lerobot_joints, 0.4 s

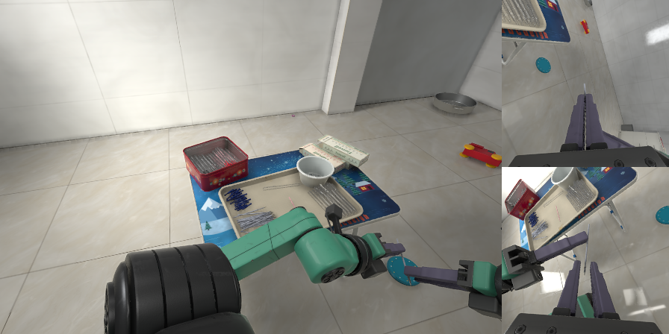R joints 109 -3 -121 71 156 -38 173, 478 184 596, -7 66 -75, 71 -50 -50, 16. L joints -20 27 16 130 -153 47 80, 496 243 587, 90 -2 -43, 41 -28 87, 2. Torso joints 402. Camera 89 80 1048, 33 72 -61, 91 -42 0
{"right_j1.pos": 108.8, "right_j2.pos": -2.5, "right_j3.pos": -120.7, "right_j4.pos": 71.0, "right_j5.pos": 155.8, "right_j6.pos": -38.1, "right_j7.pos": 173.3, "right_grip.pos": 20, "left_j1.pos": -20.5, "left_j2.pos": 27.2, "left_j3.pos": 16.0, "left_j4.pos": 129.6, "left_j5.pos": -153.0, "left_j6.pos": 46.9, "left_j7.pos": 80.3, "left_grip.pos": 2, "t1.pos": 402.4}

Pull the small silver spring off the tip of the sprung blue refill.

{"right_j1.pos": 108.1, "right_j2.pos": -3.0, "right_j3.pos": -121.1, "right_j4.pos": 71.5, "right_j5.pos": 155.4, "right_j6.pos": -36.6, "right_j7.pos": 173.4, "right_grip.pos": 20, "left_j1.pos": -20.5, "left_j2.pos": 27.2, "left_j3.pos": 16.0, "left_j4.pos": 129.6, "left_j5.pos": -153.1, "left_j6.pos": 46.9, "left_j7.pos": 80.3, "left_grip.pos": 0, "t1.pos": 402.4}
